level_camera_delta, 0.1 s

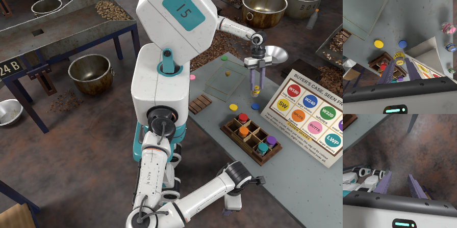R 171 931 304, 0 100 0, -6 0 -100, 57. L 429 951 929, 9 91 -40, 98 -1 21, 41. Base. Camera 1109, -3 78 62, 100 3 0

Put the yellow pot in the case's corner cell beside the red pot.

R500500500 L460501464500510501494 B500500500
